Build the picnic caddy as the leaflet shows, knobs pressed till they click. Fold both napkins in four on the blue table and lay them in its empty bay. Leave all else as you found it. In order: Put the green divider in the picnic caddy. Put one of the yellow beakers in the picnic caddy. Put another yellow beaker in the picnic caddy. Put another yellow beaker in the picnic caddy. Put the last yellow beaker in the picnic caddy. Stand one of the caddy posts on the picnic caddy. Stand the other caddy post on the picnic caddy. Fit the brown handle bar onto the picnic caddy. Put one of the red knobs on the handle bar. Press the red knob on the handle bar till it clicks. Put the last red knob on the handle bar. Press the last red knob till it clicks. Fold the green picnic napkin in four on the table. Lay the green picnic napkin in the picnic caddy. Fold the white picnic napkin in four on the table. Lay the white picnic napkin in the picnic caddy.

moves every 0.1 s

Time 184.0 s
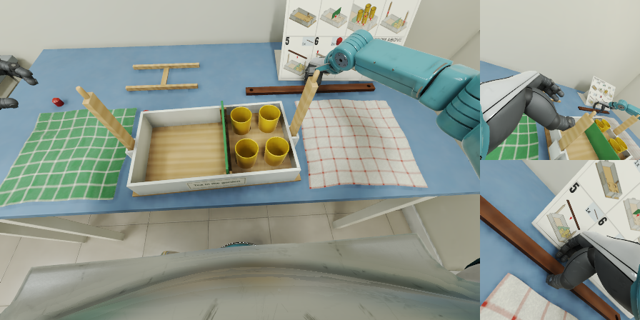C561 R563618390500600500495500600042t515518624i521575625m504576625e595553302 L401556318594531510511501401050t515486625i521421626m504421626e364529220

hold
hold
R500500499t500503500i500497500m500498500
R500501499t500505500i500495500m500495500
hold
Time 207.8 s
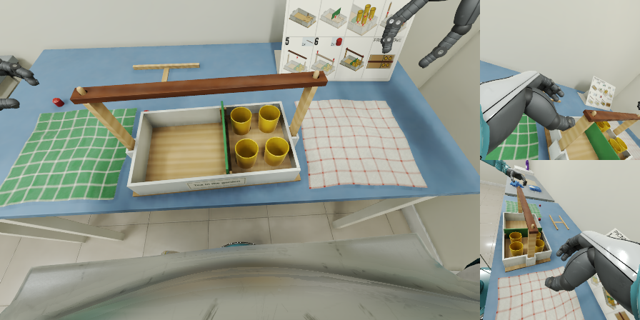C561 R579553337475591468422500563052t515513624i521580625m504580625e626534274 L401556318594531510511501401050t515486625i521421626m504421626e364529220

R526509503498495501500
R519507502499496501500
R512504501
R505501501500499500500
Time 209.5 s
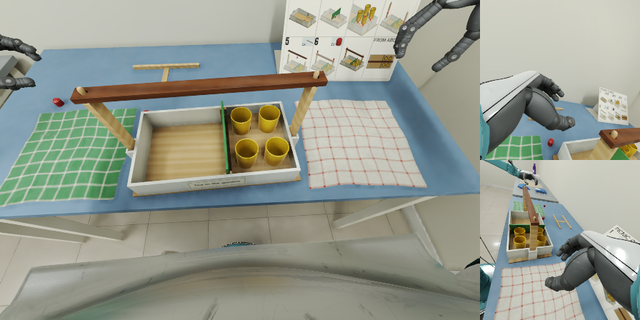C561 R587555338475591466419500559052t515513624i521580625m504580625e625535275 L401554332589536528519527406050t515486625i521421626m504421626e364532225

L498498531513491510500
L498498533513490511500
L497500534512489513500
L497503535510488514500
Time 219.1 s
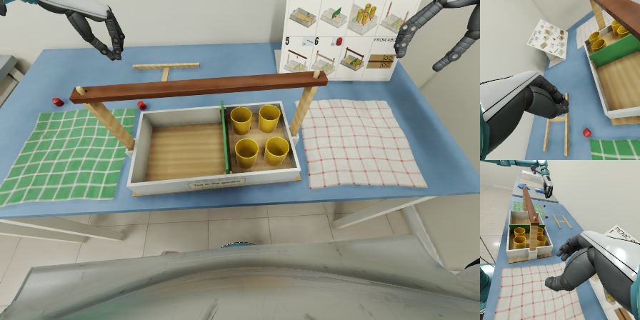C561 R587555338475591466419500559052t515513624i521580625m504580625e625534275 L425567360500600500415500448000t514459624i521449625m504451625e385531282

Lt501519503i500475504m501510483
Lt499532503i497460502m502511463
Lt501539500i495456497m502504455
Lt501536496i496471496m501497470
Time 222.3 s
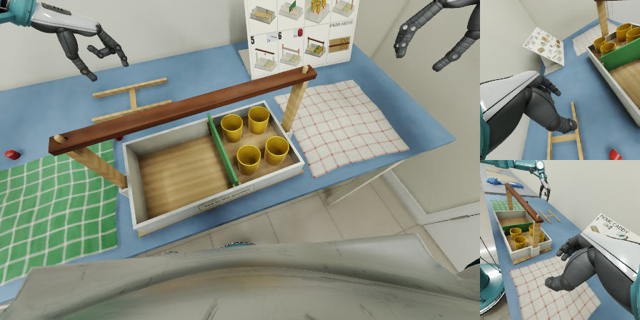C561 R587555338475591466419500559052t515513624i521580625m504580625e625534275 L418574355513599489422503438040t516490625i515415625m506457574e382535278

L487513492493494494500i500512500
L487512492494494494500t500498500i500502500
L487512491494494494500t500494499i500506499m500500498
L488512491494494494500t500499500i500503500m500500501
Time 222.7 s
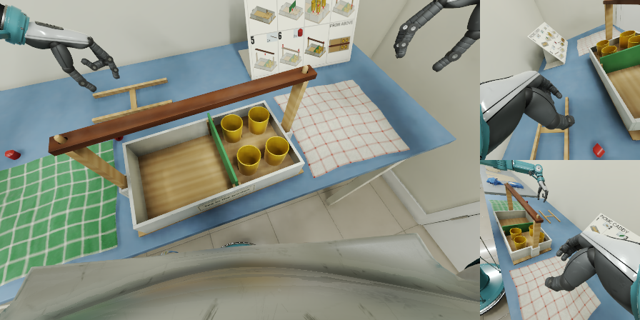C561 R587555338475591466419500559052t515513624i521580625m504580625e625534275 L413579351523595481428504431027t515482624i515423625m506457573e379538275

L487513492493494494500i500505500m500500501
L487513492493494494500t500494499i501509499m500500498
L487513492494494494500t500501500i500500501m500499500
L487513491494494494500t500501500i500498500m500500501
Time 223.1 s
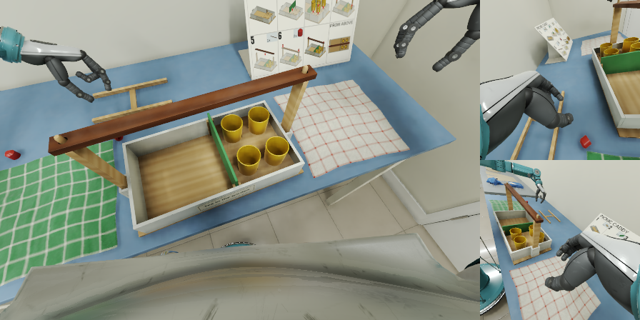C561 R587555338475591466419500559052t515513624i521580625m504580625e625534275 L408585347534591475435503424023t515479624i516428625m506456573e378541272

L487513492494494494500m500500502
L488514492494494494500
L489514492494494494500
L490515492494494495500
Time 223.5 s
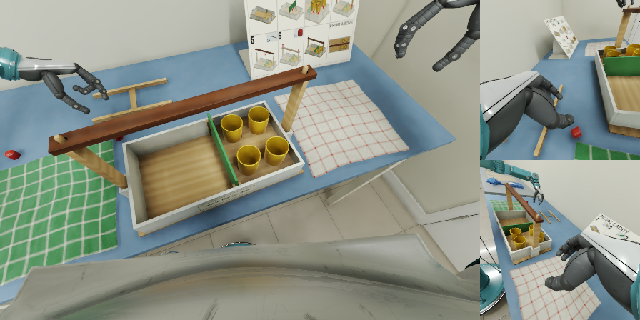C561 R587555338475591466419500559052t515513624i521580625m504580625e625534275 L403590343544585470443501418026t515482624i515425625m506456575e377545270

L491517493495495496500
L495521494497497497500e500506498
L498525494
L499526495
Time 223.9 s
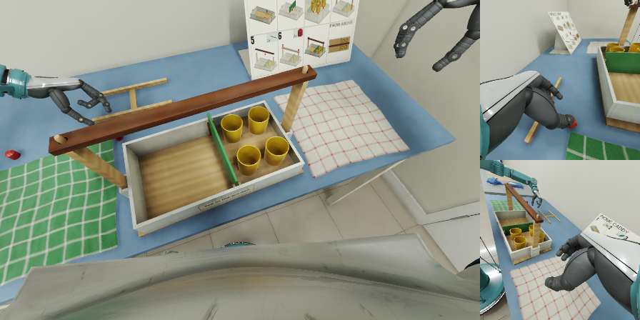C561 R587555338475591466419500559052t515513624i521580625m504580625e625534275 L401600340548582469446500416026t515482624i515425625m506456575e376548269

L500524496
L501518497
L501512498
L501506499
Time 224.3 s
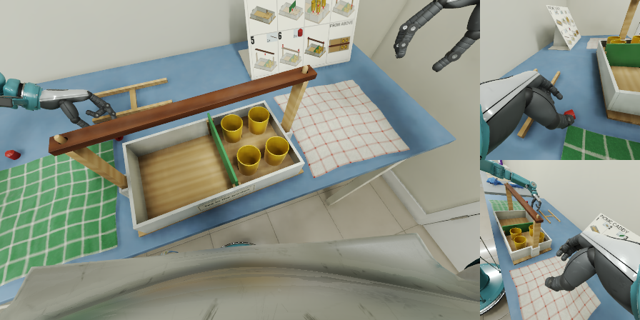C561 R587555338475591466419500559052t515513624i521580625m504580625e625534275 L401607339548582469446500416026t515482624i515425625m506456575e377551269

hold
hold
hold
L500503499
L501506499
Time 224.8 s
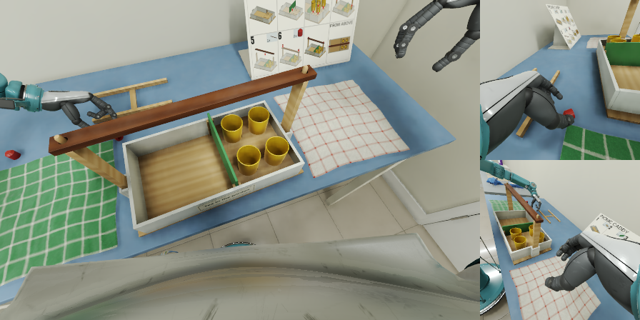C561 R587555338475591466419500559052t515513624i521580625m504580625e625534275 L401608339548582469446500416026t515482624i515425625m506456575e377552268

L502509498
L503510497
L503512497
L503512497
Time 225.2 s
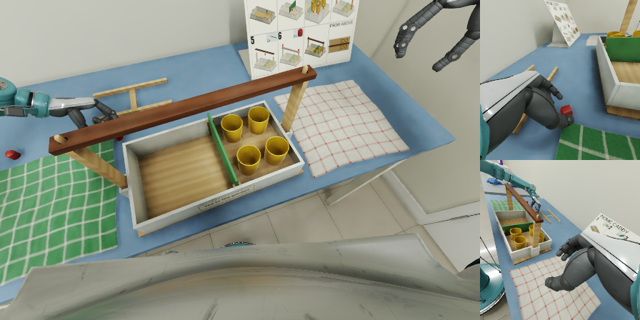C561 R587555338475591466419500559052t515513624i521580625m504580625e625534275 L403613338548582469446500416026t515482624i515425625m506456575e378554268

L503511498
L502511498
L501509499
L500506500
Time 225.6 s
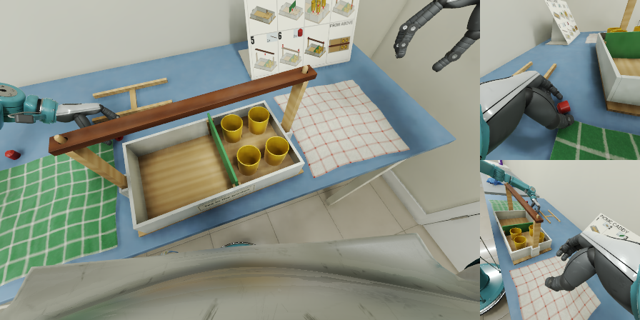C561 R587555338475591466419500559052t515513624i521580625m504580625e625534275 L403617337548582469446500416026t515482624i515425625m506456575e378556268

L500503500
hold
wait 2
Lt500494500i500504500
hold
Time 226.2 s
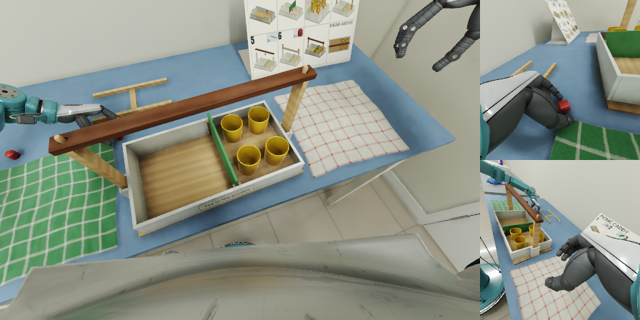C561 R587555338475591466419500559052t515513624i521580625m504580625e625534275 L404617337548582469446500416025t515481624i515425625m506456575e379556268

Li500504500
Lt500496500i500504500
Lt500496500i500504500
Lt500496500i500504500
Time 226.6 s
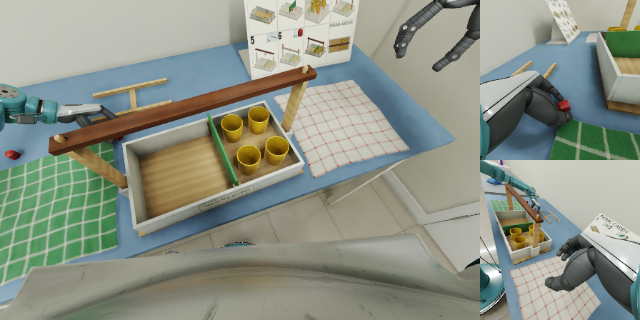C561 R587555338475591466419500559052t515513624i521580625m504580625e625534275 L403617337548582469446500416015t516474624i516431625m506456575e379556268

Lt500496500i500504500
Lt500496500i500504500
Lt500496500i500504500
Lt500496500i500504500
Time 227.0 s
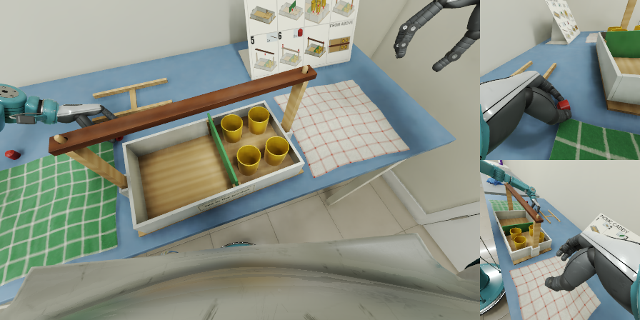C561 R587555338475591466419500559052t515513624i521580625m504580625e625534275 L403617337548582469446500416010t516470625i516435626m506456575e379556268

Lt499500500i500501500
Lt500496499i500504499m500500498
Lt500494498i500506498m500500497
Lt500492498i500507498m500500497
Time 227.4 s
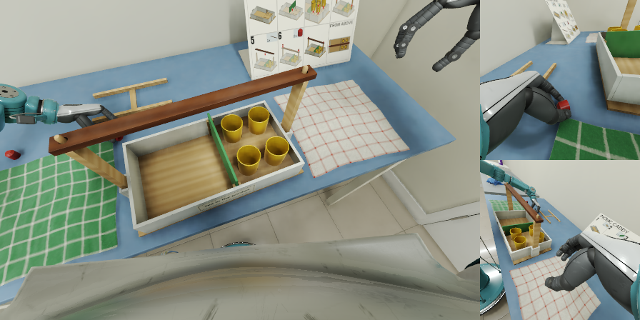C561 R587555338475591466419500559052t515513624i521580625m504580625e625534275 L403617337548582469446500416008t515469624i515436625m506456573e379556268

Lm500500497
Lm500500497
Lm500500497
Lm500500497
hold
Lm500500497
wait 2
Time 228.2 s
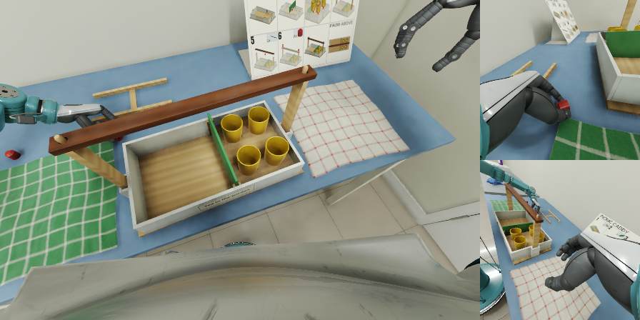C561 R587555338475591466419500559052t515513624i521580625m504580625e625534275 L403617337548582469446500416008t515469624i515436625m507456566e379556268

Lm500499498
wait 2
L500499500
L500498500
L500496500
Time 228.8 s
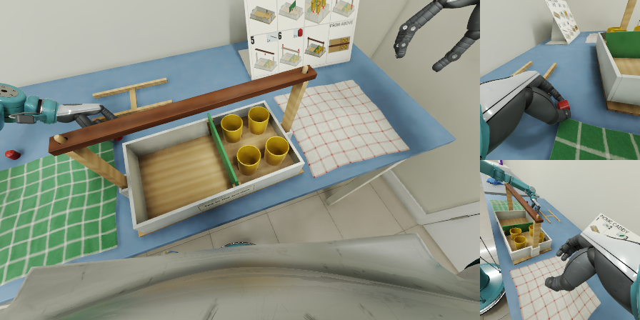C561 R587555338475591466419500559052t515513624i521580625m504580625e625534275 L404617337548582469446500416009t515469624i515436625m507455564e378556268

L500496500
L500496500
L500496500
L500497500
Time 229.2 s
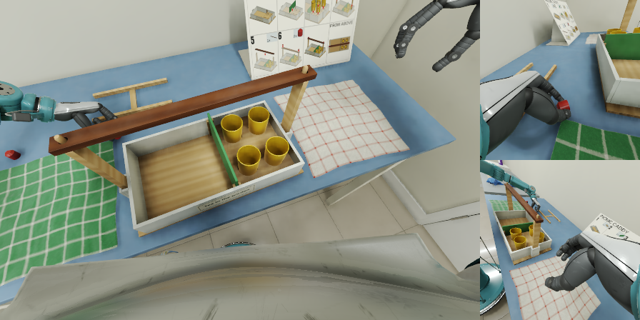C561 R587555338475591466419500559052t515513624i521580625m504580625e625534275 L404615337548582469446500416009t515469624i515436625m507455564e378555267

L500498500
hold
hold
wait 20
L501492502502501501500
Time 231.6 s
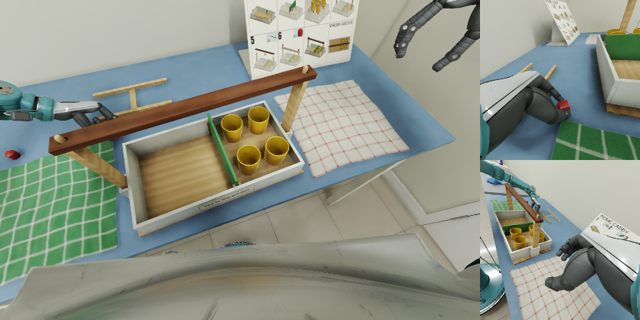C561 R587555338475591466419500559052t515513624i521580625m504580625e625534275 L404615337548582469446500416009t515469624i515436625m507455564e378555267

L501484503503502502500e495489498
L502477505505503502500e494486498
L503472505506504503500
L504470506507505503500
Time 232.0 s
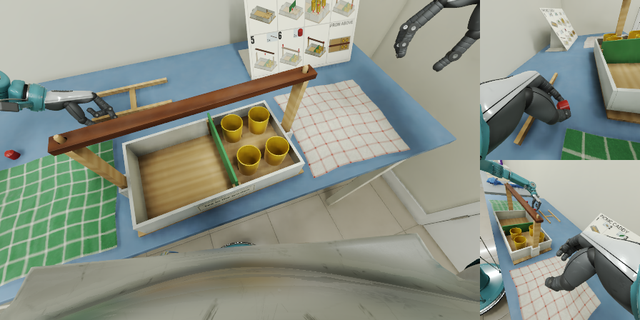C561 R587555337475591466419500559052t515513624i521580625m504580625e625534275 L404605339544586473442504419009t515469624i515436625m507455564e375550266

L505472505508505503500
L506476504508505503500
L506478504508505503500
L507479504508505503500
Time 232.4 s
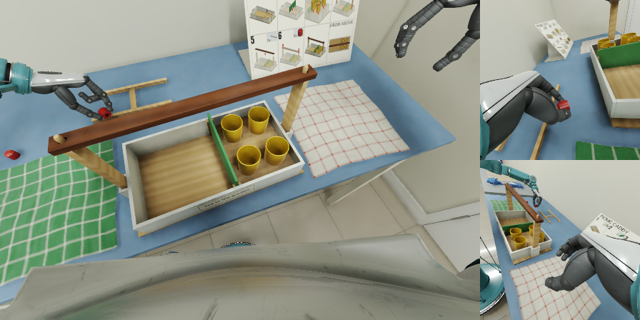C561 R587555337475591466419500559052t515513624i521580625m504580625e625534275 L406594341538590480436510424009t515469624i515436625m507455564e374546264

L508480504509505504500
L508481503509505504500
L508480503509505503500
L508480503508505503500
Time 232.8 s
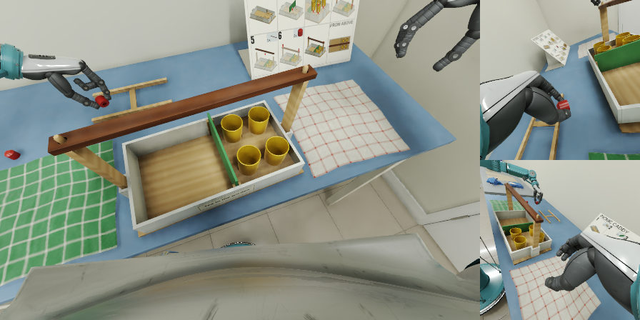C561 R587555337475591466419500559052t515513624i521580625m504580625e625534275 L410586343532594490429516431009t515469624i515436625m507455564e372543263

L508481503508505504500
L508480503509505504500e498490498
L508480503509506503500
L508480503508506503500
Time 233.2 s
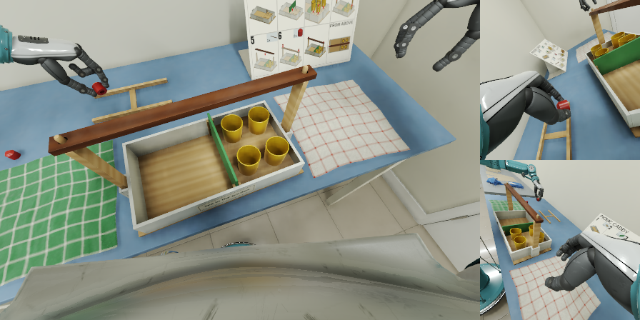C561 R587555338475591466419500559052t515513624i521580625m504580625e625534275 L413578345526597500423520439009t515469624i515436625m507455564e372540263

L508481503508505504500
L509481503509505504500
L508480503509505504500
L509481503508505503500
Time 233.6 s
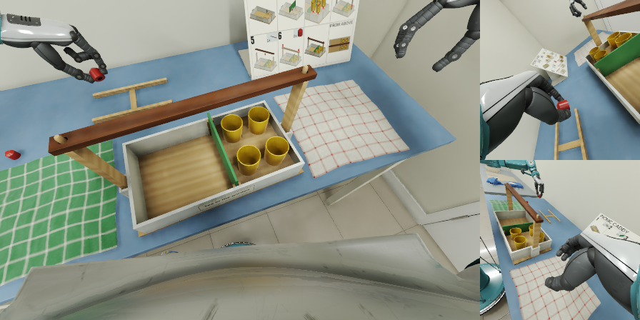C561 R587555338475591466419500559052t515513624i521580625m504580625e625534275 L416569347520597511417523448009t515469624i515436625m507455564e372538263

L510483502508505503500
L511484502509505504500
L512484502509505504500
L515485502508506503500
